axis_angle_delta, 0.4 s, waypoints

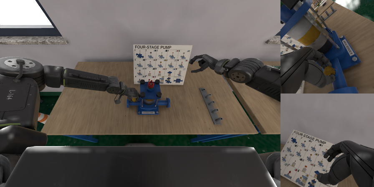R 518 -282 1091, 30 50 -81, 94 0 34, 38, tips 13 14 104, 20 65 105, 5 64 105, -8 34 55, -17 33 50. L 426 42 884, -1 0 -100, -23 97 1, 18, tips 13 -26 104, 19 -56 105, 5 -57 105, -8 -34 53, -17 -33 48. Base. Head 0 57. Camera 125 -1 1439, 54 0 -84, 0 -100 0

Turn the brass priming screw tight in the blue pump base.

right position: -0.1 0.0 0.1; rotation: 0.85 -0.52 0.01 0.1; gripper: 3.8; thumb: 0.0 0.0 0.0; index: 0.0 0.0 0.0; middle: 0.0 0.0 0.0; ring: 0.0 0.1 0.0; little: 0.0 0.0 0.0
left position: 0.2 0.0 0.2; rotation: -0.01 -0.01 -1.00 43.7; gripper: 0.3; thumb: 0.0 -1.7 -0.6; index: -0.1 0.9 -0.3; middle: -0.1 1.2 -0.4; ring: 0.0 0.0 -0.3; little: 0.0 0.0 -0.3
base: 0.0 0.0 0.0
